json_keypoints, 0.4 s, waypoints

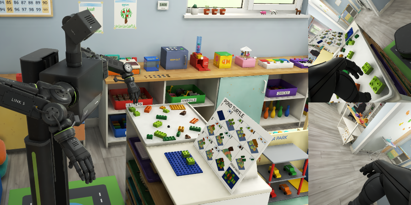R 276 -441 273, 0 0 -100, 92 -39 0, 81, tips 13 -10 103, 18 89 104, 3 90 105, -11 90 102, -24 88 86. L 140 602 73, 10 9 -99, -68 73 0, 40, tips 13 -13 105, 20 -66 105, 5 -66 105, -9 -34 55, -18 -33 50. Base. Camera 675 -1260 910, -19 90 -40, 97 23 5
{"right": {"points": [276.7, -440.5, 392.8, 229.9, -421.1, 273.0, 322.5, -460.2, 272.7], "thumb": [12.6, -10.4, 103.3], "index": [17.7, 89.0, 104.3], "middle": [3.3, 89.6, 105.3], "ring": [-10.5, 89.9, 102.2], "little": [-23.6, 87.9, 85.7]}, "left": {"points": [127.7, 591.2, 192.4, 119.6, 624.2, 73.4, 160.6, 579.9, 73.6], "thumb": [12.9, -12.8, 104.5], "index": [20.2, -65.7, 105.2], "middle": [5.2, -65.9, 104.9], "ring": [-8.6, -34.0, 55.0], "little": [-17.8, -33.1, 49.7]}, "base": [0.0, 0.0, 0.000]}

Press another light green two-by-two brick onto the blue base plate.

{"right": {"points": [277.3, -440.9, 392.4, 230.2, -421.3, 272.7, 322.9, -460.4, 272.1], "thumb": [12.5, -10.3, 103.3]}, "left": {"points": [126.2, 582.9, 180.3, 114.8, 615.8, 61.5, 160.4, 574.8, 61.5], "thumb": [12.9, -12.2, 104.5], "index": [20.1, -65.2, 105.2], "ring": [-8.7, -34.0, 55.1], "little": [-17.6, -33.3, 49.3]}, "base": [-0.2, 0.0, 0.000]}
